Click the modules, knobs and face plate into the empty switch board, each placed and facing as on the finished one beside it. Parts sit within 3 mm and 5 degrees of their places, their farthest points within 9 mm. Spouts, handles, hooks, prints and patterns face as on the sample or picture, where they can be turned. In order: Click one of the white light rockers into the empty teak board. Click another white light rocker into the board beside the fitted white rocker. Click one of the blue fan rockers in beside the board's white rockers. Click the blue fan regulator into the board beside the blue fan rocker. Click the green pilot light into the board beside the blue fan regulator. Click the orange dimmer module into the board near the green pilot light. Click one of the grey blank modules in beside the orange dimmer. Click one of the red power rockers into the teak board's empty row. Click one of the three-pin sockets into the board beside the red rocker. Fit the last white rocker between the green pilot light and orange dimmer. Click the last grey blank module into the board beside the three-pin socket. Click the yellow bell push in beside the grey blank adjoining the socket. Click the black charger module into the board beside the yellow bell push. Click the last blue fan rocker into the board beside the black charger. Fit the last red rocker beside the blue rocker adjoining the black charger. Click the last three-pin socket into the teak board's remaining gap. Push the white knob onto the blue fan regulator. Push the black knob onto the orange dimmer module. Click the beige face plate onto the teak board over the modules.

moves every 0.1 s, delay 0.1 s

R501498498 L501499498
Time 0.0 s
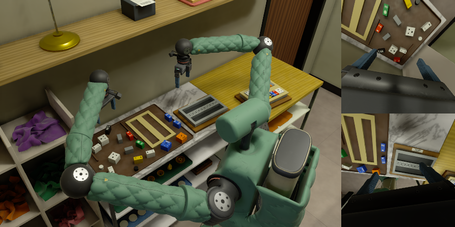C542 R511760608500600500549500587110e628728649 L415761538500600500451500413110e416725412

B498497497
L500498499 B491491488
R502499500 B482483477
B473474466
L507495501 B466467458
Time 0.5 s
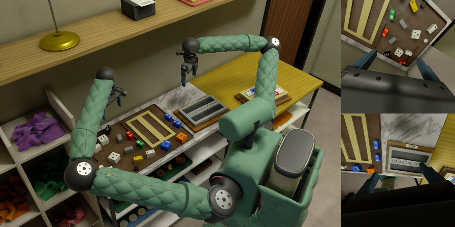C542 R524760613501600500553499585110e640728649 L424761547501600500447500416110e419724420

B459461450
B455458444
B453456441
B452456439
B455458443
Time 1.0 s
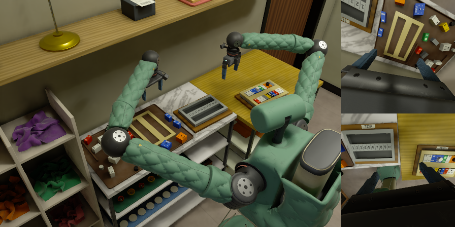C542 R586760628500600500569500572110e703728641 L476761583500600499431499428110e443724458

B459461448
B463465454
B472474464
B481481474
B489489486
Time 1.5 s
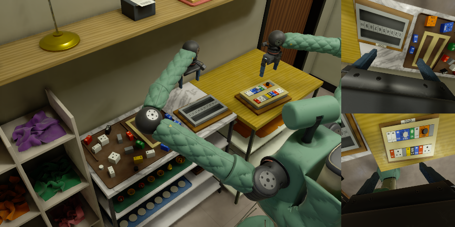C542 R638760631500600500580500560110e758727623 L522760605500600500420499440110e471725488

hold
hold
hold
hold
L503498497500500500460 B500500500
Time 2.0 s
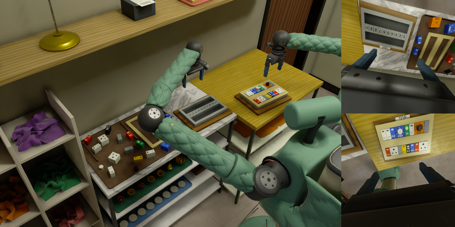C542 R642760631501600500581500559110e766727620 L525761606500600500419500441110e475725492

R501498498 L496501492500498500460
L489505485500494500460
L483509478500486500462
L482511474500479500500
L480512471500473500500e490504471
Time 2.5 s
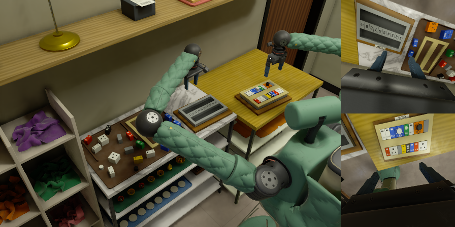C542 R642760631500600500581500559110e766727620 L522763601500600499425500433059e473726486

R501499499 L480512469500469500500e491503469
L478513467500467500500e490506466
L477514466500467500500e491508467
L477514467500468500500e492508468
L477514468500468500500e493509469
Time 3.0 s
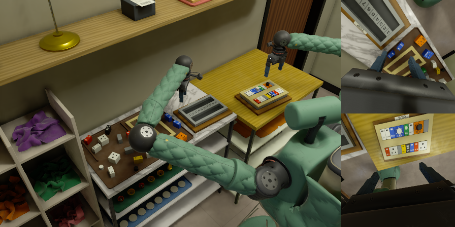C542 R642760631500600500581500559110e766728620 L510772584500600500478500402059e468728467

L478513468500468500500e494510469
L477514467500467500500e494512468
L477514466500467500500e495511467
L477514467499467500500e496511468
L478514467500467500500e497514469
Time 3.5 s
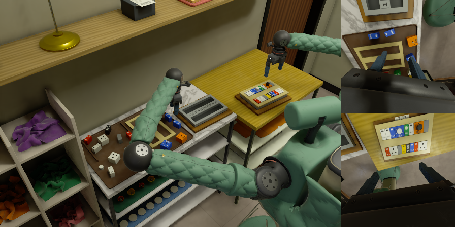C542 R642760631500600500581500559110e766728620 L498780567500600500537500407059e464733447

L477514467500467500500e498515468
L477514467500467500500e499514469
L478513468500468500500e500514470
L478513468500468500500
L478514467500467500500
